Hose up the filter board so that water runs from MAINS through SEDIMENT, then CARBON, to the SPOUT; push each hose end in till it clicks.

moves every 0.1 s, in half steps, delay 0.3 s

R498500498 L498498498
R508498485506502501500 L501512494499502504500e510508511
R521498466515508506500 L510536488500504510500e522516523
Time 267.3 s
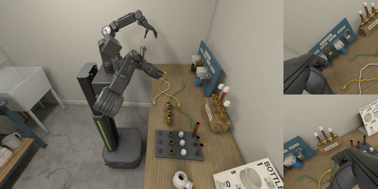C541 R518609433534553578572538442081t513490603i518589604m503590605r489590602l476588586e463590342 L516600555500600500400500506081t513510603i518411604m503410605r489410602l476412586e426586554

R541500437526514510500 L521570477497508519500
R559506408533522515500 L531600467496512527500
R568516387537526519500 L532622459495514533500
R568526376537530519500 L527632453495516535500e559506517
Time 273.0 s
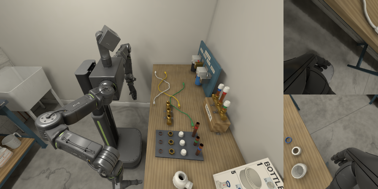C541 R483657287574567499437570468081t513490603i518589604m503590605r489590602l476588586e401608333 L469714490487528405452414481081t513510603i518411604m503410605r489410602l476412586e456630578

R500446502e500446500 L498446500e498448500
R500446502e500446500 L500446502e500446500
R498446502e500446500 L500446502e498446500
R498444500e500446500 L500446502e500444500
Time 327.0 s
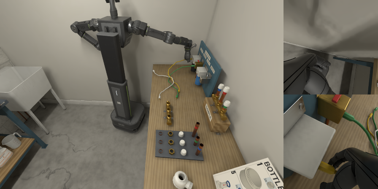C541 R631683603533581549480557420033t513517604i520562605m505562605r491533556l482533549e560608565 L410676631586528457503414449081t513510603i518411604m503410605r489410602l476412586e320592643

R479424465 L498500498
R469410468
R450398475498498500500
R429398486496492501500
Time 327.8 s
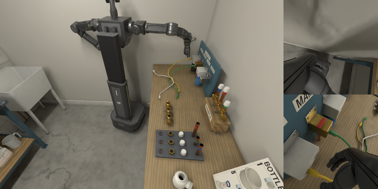C541 R621661596533581548484555418033t513517604i520562605m505562605r491533556l482533549e561579550 L410676631586528457503414449081t513510603i518411604m503410605r489410602l476412586e320592643

R417476512469442507500
R415482513471440508500
R411488513473440508500
R409490512475440508500
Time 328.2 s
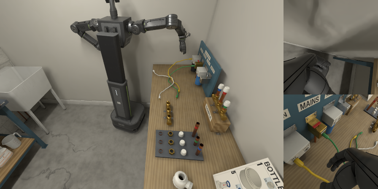C541 R607655598518589541507540409033t513517604i520562605m505562605r491533556l482533549e559568549 L410676632586528457503414449081t513510603i518411604m503410605r489410602l476412586e320592643

R406496506475440508500
R403502502477438509500
R400512495481438509500e493468509
R400518491483438509500
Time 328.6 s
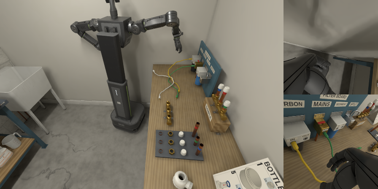C541 R592653599503595530537527411033t513517604i520562605m505562605r491533556l482533549e558563550 L410676632586528457503414449081t513510603i518411604m503410605r489410602l476412586e320592643

R399528485487436508500
R396536481491436505500
R394546480495434505500e502510498
R392554482498436500500
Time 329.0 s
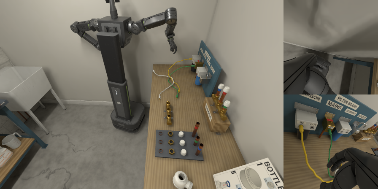C541 R576656598490598519565520426033t513517604i520562605m505562605r491533556l482533549e557559551 L410676632586528457503414449081t513510603i518411604m503410605r489410602l476412586e320592643

R393564486504436497500
R393570488507436493500
R394576492511436490500
R398578497514440486500
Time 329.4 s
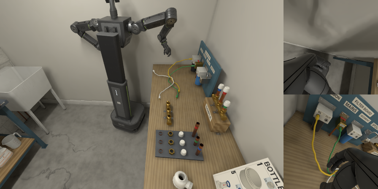C541 R559664594485598511587519454033t513517604i520562605m505562605r491533556l482533549e558563551 L410676632586528457503414449081t513510603i518411604m503410605r489410602l476412586e320592643

R419566500514452486500
R442546503510468488500
R462532502509478491500
R472526502507484493500
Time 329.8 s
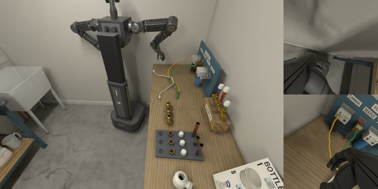C541 R543677593487598512598514487033t513517604i520562605m505562605r491533556l482533549e561580550 L410676632586528457503414449081t513510603i518411604m503410605r489410602l476412586e320592643

R478524501505486493500
R478524501505486493500
R473526506505484495500e485552478
R472530504507484493500e469564452
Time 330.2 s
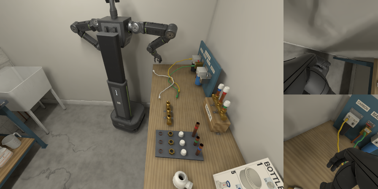C541 R537682594490598515599510498033t513517604i520562605m505562605r491533556l482533549e560590548 L410676631586528457503414449081t513510603i518411604m503410605r489410602l476412586e320592643

R468552503508478485500e430604411
R464576501511470476500e399626394
R466586503511472476500e389624405
R475578506508480483500e403598434
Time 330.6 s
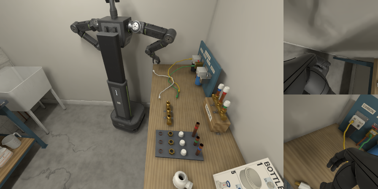C541 R533687595492598517599506509033t513517604i520562605m505562605r491533556l482533549e556601542 L410676632586528457503414449081t513510603i518411604m503410605r489410602l476412586e320592643

R485552508e436560463
hold
R499510504
hold
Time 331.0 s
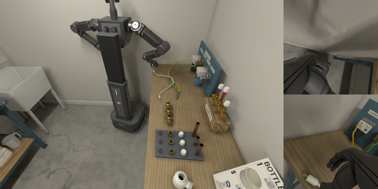C541 R529700596501598521598495521033t513517604i520562605m505562605r491533556l482533549e540618529 L409676631586528457503414449081t513510603i518411604m503410605r489410602l476412586e320592643

hold
hold
hold
hold
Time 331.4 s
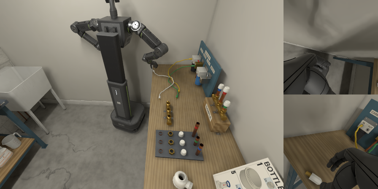C541 R528701597501598521598495521033t513517604i520562605m505562605r491533556l482533549e539619528 L410676631586528457503414449081t513510603i518411604m503410605r489410602l476412586e320592643

R500502502
hold
hold
hold
R503518508
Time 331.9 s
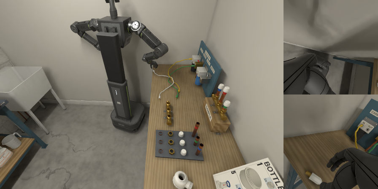C541 R528701597501598521598495521033t513517604i520562605m505562605r491533556l482533549e538619528 L410676631586528457503414449081t513510603i518411604m503410605r489410602l476412586e320592643

R504538516500502500500
R505560519500504500500
R505570519
R502562516
R501546510
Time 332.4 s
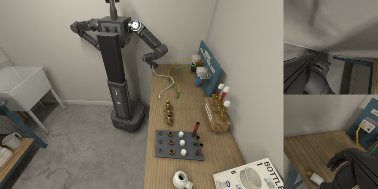C541 R529705598501598521598495521033t513517604i520562605m505562605r491533556l482533549e536624529 L410676631586528457503414449081t513510603i518411604m503410605r489410602l476412586e320592643

R501526506
hold
hold
Rt500502500i500498500m500497500
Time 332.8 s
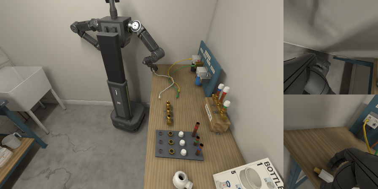C541 R529714601501598521598495520033t513517604i520562605m505562605r491533556l482533549e531630530 L410676631586528457503414449081t513510603i518411604m503410605r489410602l476412586e320592643

Rt500503500i500499500m500499500
Rt501514497i500494499m500493498r500501498l500500499
Rt502526492i499488498m500487496r500500497l500500498
Rt503532487i498484496m500483494
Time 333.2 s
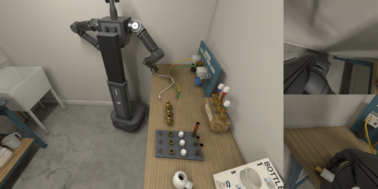C541 R529715601501598521598494520031t513518604i520561605m505561605r491533556l482533549e531631531 L409676631586528457503414449081t513510603i518411604m503410605r489410602l476412586e320592643

Rt503529488m500489496r500500498l500500498
Rt500501500i501504501m500504502r500500502l500499502
Rt501513496i500497500m499498500r500501501l500500501
Rt502525489i500491497m499491497r500501499l500500499
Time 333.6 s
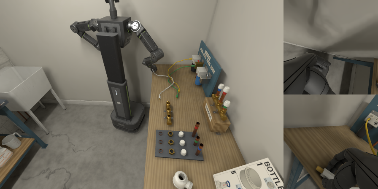C541 R528715601501598521598495520013t513526603i518551603m506551602r492534553l482533547e530631530 L409676631586528457503414449081t513510603i518411604m503410605r489410602l476412586e320592643

Rt503531486i499487496m499488495r500500498l501501498
Rt503533484i499487495m500488495r500500498
R506500499r500500498l501501498
Rr500500498
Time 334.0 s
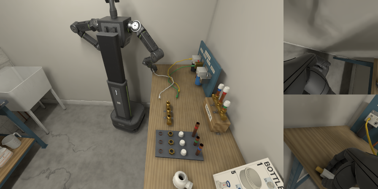C541 R529715601501598521598495520013t513525604i519550603m505550603r492534553l482533547e531631531 L409676631586528457503414449081t513510603i518411604m503410605r489410602l476412586e320592643

Rt504533484m499488495r500500498l500500498
Rr500500498l500500498
hold
Rr500501498
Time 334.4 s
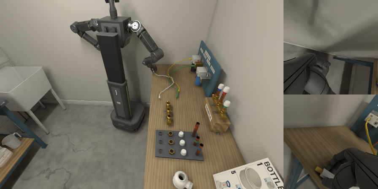C541 R529715601501598521598495520012t514525604i520550604m506550603r492534550l482534544e531631530 L409676631586528457503414449081t513510603i518411604m503410605r489410602l476412586e320592643

R508490499502504500500
R510472500505510503500
R526448500507522507500e528468496
R547428503512534514500t502525489i497490497m498490495r500501499l500501499e544448495
R573422503515544518500t502522491i498492497m498491496e557434500
R594430504517550520500t503525489i498489496m499490495e559428503
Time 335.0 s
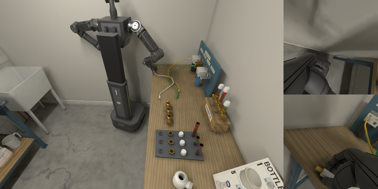C541 R530713601500597523599496517012t514526604i521551604m506551604r492535548l482534544e532629530 L410676631586528457503414449081t513510603i518411604m503410605r489410602l476412586e320592643

R607440502517552520500t503528487i498487495m500488494e560424509
R613446497517552520500t503531485i498485494m500487493
R612446493515552520500e539428502
R606444490513554520500e507454481
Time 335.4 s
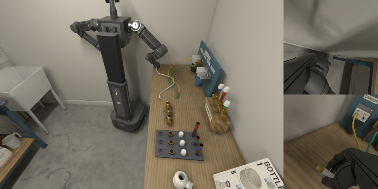C541 R541701602497595531600505493012t515527604i520552604m505551604r492536547l482535543e541618530 L409676631586528457503414449081t513510603i518411604m503410605r489410602l476412586e320592643

R603440485513554518500t502530485e472488460
R600436479513556516500e446524451
R599436473511556517500e446536462
R597440469511556517500e464528479
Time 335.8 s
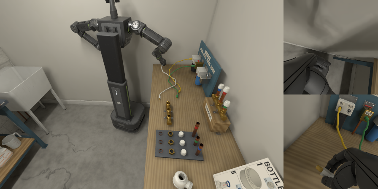C541 R559693602496592540592519465012t515527604i521551604m507551604r492536547l482535543e545608528 L410676632586528457503414449081t513510603i518411604m503410605r489410602l476412586e320592643

R597448471509556517500e490514498
R597456473508556515500e514496512
R599464475508558513500m497486492e526492522
R601472475508558513500e533492529
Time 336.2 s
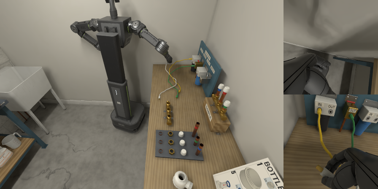C541 R575683598501589546574530440012t515527604i521551604m507551604r492536547l482535543e538613523 L409676631586528457503414449081t513510603i518411604m503410605r489410602l476412586e320592643

R601482475508558511500e540488538
R600490477506558511500e549474545
R600498479506558511500e559460554
R600504481506558511500e562448562
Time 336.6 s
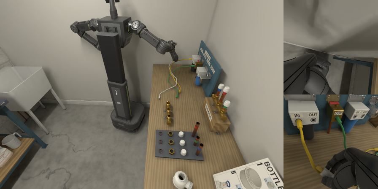C541 R592677594508587549549539422012t515527604i520551604m504551604r492536547l482535543e543611528 L410676631586528457503414449081t513510603i518411604m503410605r489410602l476412586e320592643

R599510483505558509500e561452572
R599514483507558507500
R590512482507554505500
R575508485505544503500
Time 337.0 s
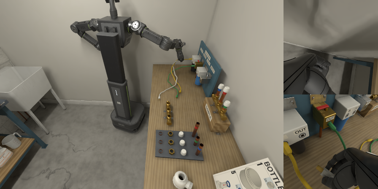C541 R608677591517586548519545412012t515527604i520551604m504551604r492536547l482535543e552605537 L410676631586528457503414449081t513510603i518411604m503410605r489410602l476412586e320592643

R551506490503530504500
hold
Rt501523490i497489496m501490495
R500500500500502498500t501521492i498490496m501491496
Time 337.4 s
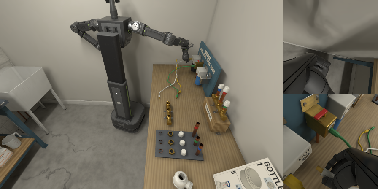C541 R623680588527586544491548413012t514527604i520551604m504551604r492536547l482535543e557605548 L410676632586528457503414449081t513510603i518411604m503410605r489410602l476412586e320592643

hold
hold
hold
hold
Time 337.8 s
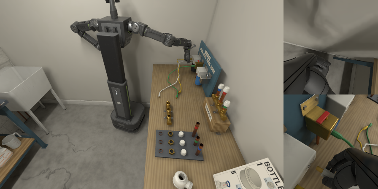C541 R625680588529586543487548413013t513527604i519551604m506551604r492536547l482535543e557607550 L410676631586528457503414449081t513510603i518411604m503410605r489410602l476412586e320592643

R505498495
R511498492
R515498492
R515498494
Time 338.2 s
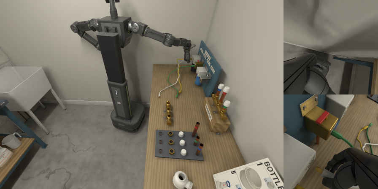C541 R625680588529585543487548413013t513526604i520551604m506551604r492536547l482535543e557607550 L410676631586528457503414449081t513510603i518411604m503410605r489410602l476412586e320592643

R514498496
R512498498t504522492
R508498499
R504500499
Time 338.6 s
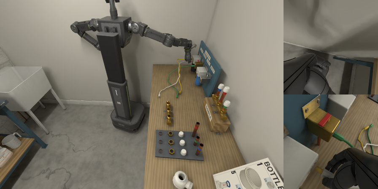C541 R628680587529585543487548413013t513526604i520551604m506551604r492536547l482535543e557608551 L410676631586528457503414449081t513510603i518411604m503410605r489410602l476412586e320592643

hold
hold
hold
hold
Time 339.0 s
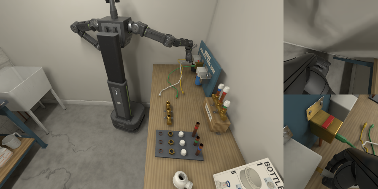C541 R629680587529585543487548413013t514526604i520551604m506551604r492536547l482535543e557609552 L410676631586528457503414449081t513510603i518411604m503410605r489410602l476412586e320592643

hold
hold
hold
R504498499500502498500
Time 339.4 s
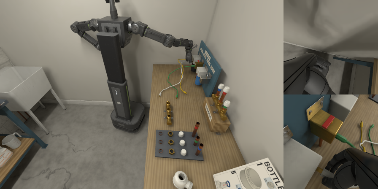C541 R629680587529585543487548413013t514526604i520551604m506551604r492536547l482535543e557609552 L410676631586528457503414449081t513510603i518411604m503410605r489410602l476412586e320592643

R506500499500504498500
R506500499
R506500499t504523491m499489495
R506498499t505526488i498488496m498488494
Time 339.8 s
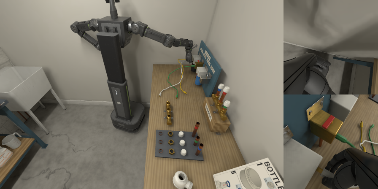C541 R629680587530585543487548413013t514526604i520551604m506551604r492536547l482535543e557609553 L410676631586528457503414449081t513510603i518411604m503410605r489410602l476412586e320592643

R508498499t505529486i497487495m498486493
Rt506531484i497486494m499485492
R508500497i498485494
Rt507530485
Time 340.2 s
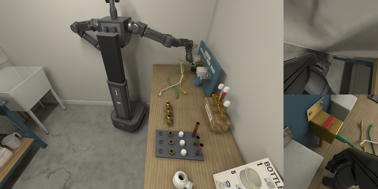C541 R630680587530585542486548413012t513527604i519551604m504551603r492536547l482535543e558610554 L409676631586528457503414449081t513510603i518411604m503410605r489410602l476412586e320592643

hold
R508500499
hold
hold
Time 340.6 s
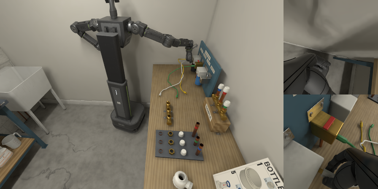C541 R630680587530585542486548413012t513527604i519551604m508551603r492536547l482535543e558610554 L409676631586528457503414449081t513510603i518411604m503410605r489410602l476412586e320592643

hold
hold
hold
R502502500t504518493i499492497m497491496
